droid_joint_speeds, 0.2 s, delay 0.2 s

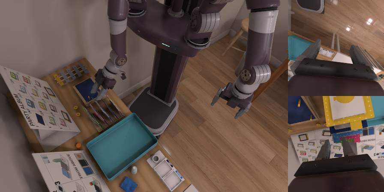R joints -25 46 18 106 52 -33 -12, 514 -85 991, 60 -20 -78, 30 95 -1, 39. L joints 48 14 27 103 0 36 -48, 302 454 1110, 0 0 -100, 0 100 0, 94. Torso joints 857. Base. Camera 828 361 1765, -48 -27 -83, -56 82 6

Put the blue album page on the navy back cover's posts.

[0.03, 0.07, 0.00, -0.08, -0.03, 0.01, 0.00, 0.59, 0.00, 0.00, 0.00, 0.00, 0.00, 0.00, 0.00, 0.00, 0.000, 0.000, 0.000, 0.00]
